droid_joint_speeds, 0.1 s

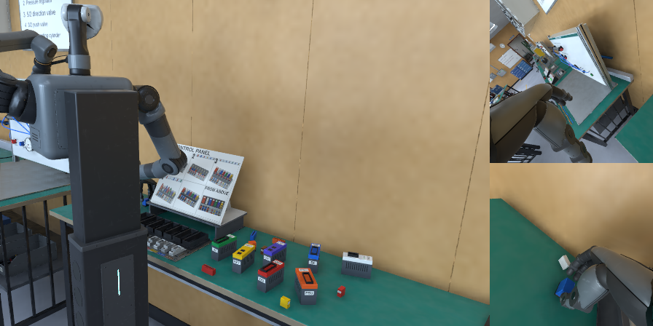R joints -3 31 -19 86 -8 -78 100, 457 -444 42, -1 1 -100, 22 -98 -1, 35, tips 17 21 124, 26 73 124, 6 72 124, -13 40 66. L joints 107 40 -75 76 -102 81 -120, 605 -52 551, 0 0 -100, -100 0 0, 96, tips 17 13 122, 29 -106 123, 6 -107 125, -18 -107 121. Torso joints 813. Base. Camera -1193 458 694, 70 -67 -24, -68 -73 4

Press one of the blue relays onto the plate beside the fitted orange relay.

[0.01, -0.02, -0.02, -0.06, -0.02, 0.04, 0.03, 0.72, 0.000, 0.011, 0.000, -0.001, -0.013, 0.000, 0.000, -0.016, 0.000, 0.000, 0.000, 0.000, 0.00, 0.00, 0.00, 0.00, 0.00, 0.00, 0.00, 0.00, 0.000, 0.000, 0.000, 0.000, 0.000, 0.000, 0.000, 0.000, 0.000, 0.000, 0.000, 0.000, 0.000, 0.000, 0.000, 0.00]
